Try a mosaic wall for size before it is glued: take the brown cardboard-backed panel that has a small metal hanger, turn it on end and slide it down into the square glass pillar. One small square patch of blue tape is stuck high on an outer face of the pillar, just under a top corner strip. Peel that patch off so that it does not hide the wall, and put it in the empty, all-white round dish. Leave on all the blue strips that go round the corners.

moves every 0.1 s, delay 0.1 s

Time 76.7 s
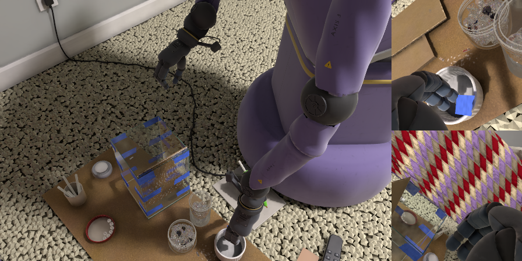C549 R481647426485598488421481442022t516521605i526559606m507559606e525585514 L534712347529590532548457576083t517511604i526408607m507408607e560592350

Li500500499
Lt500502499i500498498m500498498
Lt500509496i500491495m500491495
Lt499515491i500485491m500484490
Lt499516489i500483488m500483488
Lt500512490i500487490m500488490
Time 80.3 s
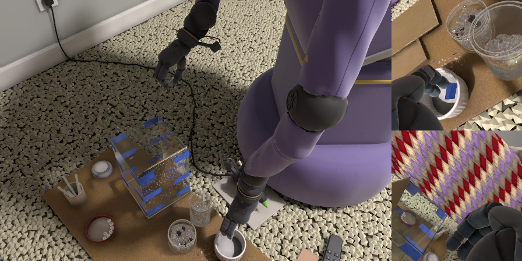C549 R481647426485598488421481442022t516521605i526559606m507559606e525585514 L533709354527591533550458576083t517531590i526387592m507387592e552589344

hold
L503501499
L505505497i500499500
L507508498500500499500i500499500
L507509500i500499500
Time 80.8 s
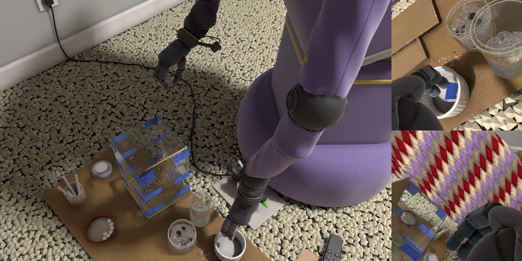C549 R481647426485598488421481442022t516521605i526559606m507559606e525585514 L534711353527591533550458576083t517531590i526387592m507387592e552590345

L506508502i500501500
L504505503
L502501503
L501499503500500500500
L500498504i500500499
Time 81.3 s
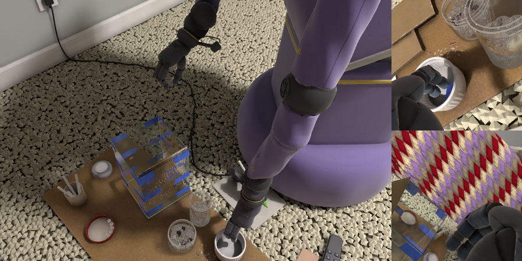C549 R481647426485598488421481442022t516521605i526559606m507559606e525585514 L536715354528590533549457576083t517531590i526387592m507387592e552593356

L500498504
L500498502500500500500
Li500499500
hold
hold
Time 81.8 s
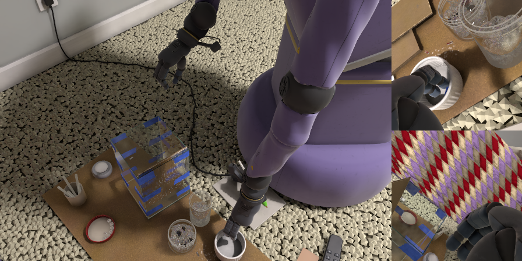C549 R481647426485598488421481442022t516521605i526559606m507559606e525585514 L536715355528590533549457575083t517531590i526387592m507387592e552593358

hold
hold
hold
hold
Li500500499
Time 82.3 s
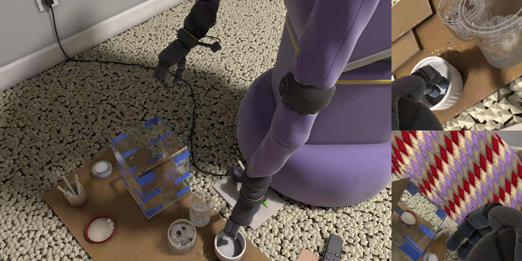C549 R481647426485598488421481442022t516521605i526559606m507559606e525585514 L536715356528590533549457575083t517531590i526387592m507387592e552593358

hold
hold
hold
hold
hold
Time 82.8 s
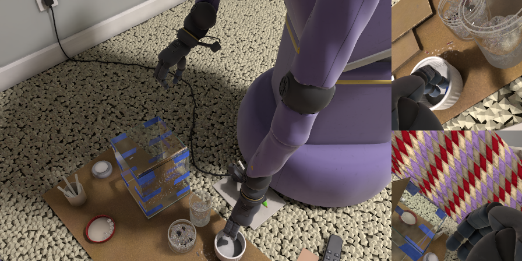C549 R481647426485598488421481442022t516521605i526559606m507559606e525585514 L536715355528590533549457575083t517531590i526387592m507387592e552593357

hold
hold
hold
hold
hold
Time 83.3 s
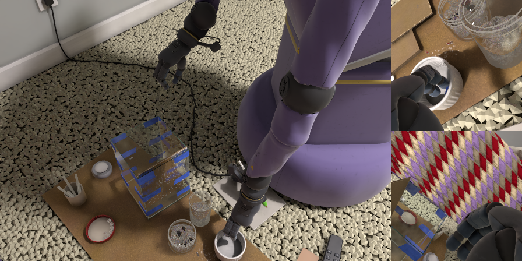C549 R481647426485598488421481442022t516521605i526559606m507559606e525585514 L536715355528590533549457575083t517531590i526387592m507387592e552593357

hold
hold
Li500499500
hold
hold
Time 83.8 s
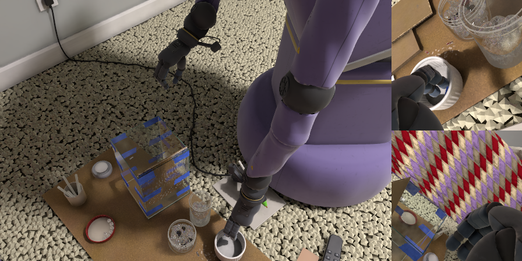C549 R481647426485598488421481442022t516521605i526559606m507559606e525585514 L536715355528590533549457575083t517531590i526387592m507387592e552593357

hold
hold
hold
L501497499
L500498497i500500499
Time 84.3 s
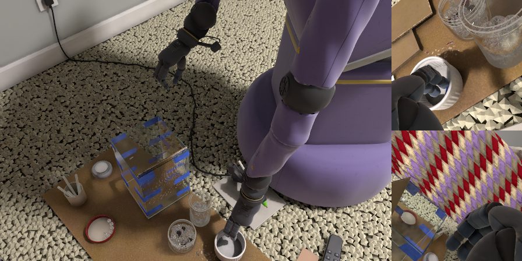C549 R481647426485598488421481442022t516521605i526559606m507559606e525585514 L536715355528590533549457575083t517531590i526387592m507387592e552593357

L500498496
L500497497
L500497495499500500500
L500497496
hold
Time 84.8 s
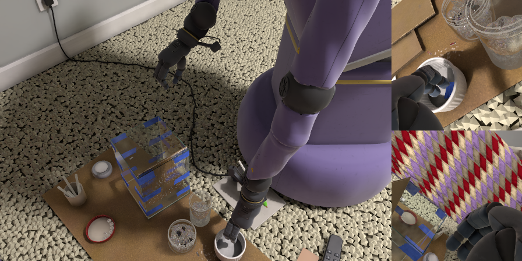C549 R481647426485598488421481442022t516521605i526559606m507559606e525585514 L536715354528590533549457576083t517531590i526387592m507387592e552593357

hold
hold
hold
hold
hold
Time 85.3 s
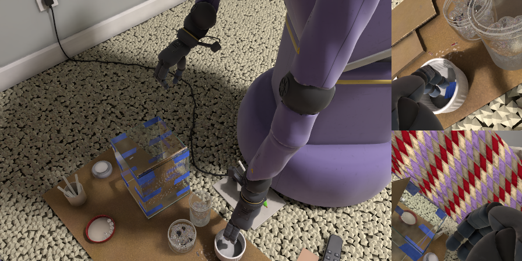C549 R481647426485598488421481442022t516521605i526559606m507559606e525585514 L536715353528590533549457576083t517531590i526387592m507387592e552593357

hold
hold
hold
hold
Li500499500
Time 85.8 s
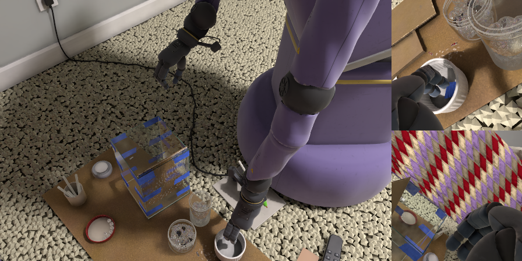C549 R481647426485598488421481442022t516521605i526559606m507559606e525585514 L536715353528590533549457576083t517531590i526387592m507387592e552593357

L501498500
hold
hold
hold
hold
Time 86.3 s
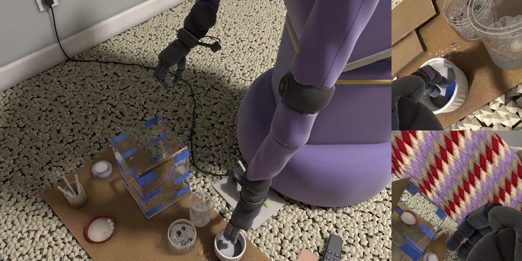C549 R481647426485598488421481442022t516521605i526559606m507559606e525585514 L536715353528590533549457576083t517531590i526387592m507387592e552593357

hold
hold
hold
hold
hold
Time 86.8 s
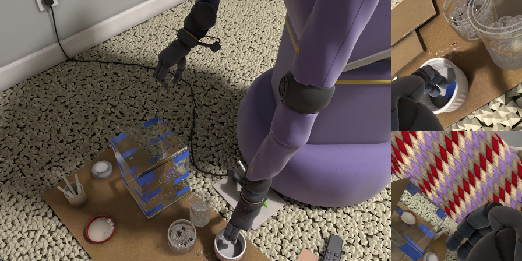C549 R481647426485598488421481442022t516521605i526559606m507559606e525585514 L536715353528590533549457576083t517531590i526387592m507387592e552593357

Li500500499
hold
hold
hold
hold
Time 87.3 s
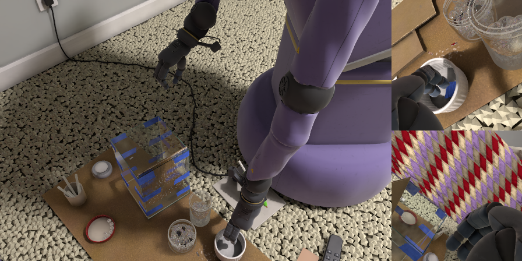C549 R481647426485598488421481442022t516521605i526559606m507559606e525585514 L536715353528590533549457576083t517531590i526387592m507387592e552593357

hold
L504497501
L507496501
L507497501500500499500
L505497502
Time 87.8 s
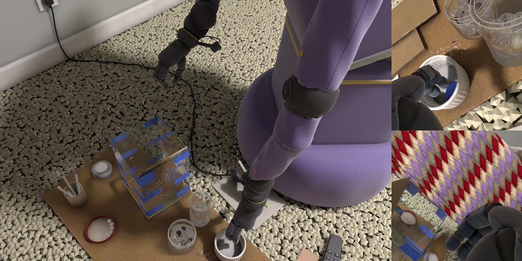C549 R481647426485598488421481442022t516521605i526559606m507559606e525585514 L537715353528590533549457576083t517531590i526387592m507387592e553593355

L502497505
L501498504
L501498504501500500500
L501498504
hold
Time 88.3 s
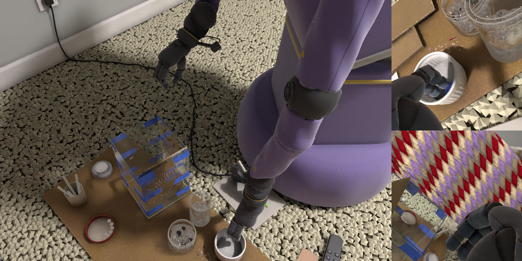C549 R481647426485598488421481442022t516521605i526559606m507559606e525585514 L538715355529590533549456575083t517531590i526387592m507387592e554593354

hold
hold
hold
L500498499
L500498497i500499500
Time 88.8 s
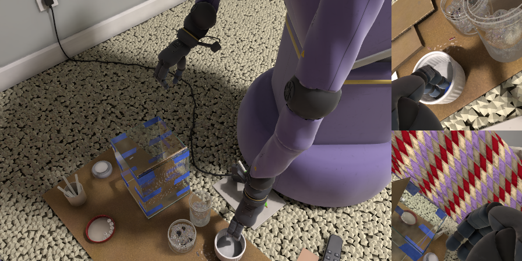C549 R481647426485598488421481442022t516521605i526559606m507559606e525585514 L538715355529590534549456575083t517531590i526387592m507387592e554593354

L499498497499500500500
L499498496
L499498496
L500498496
hold
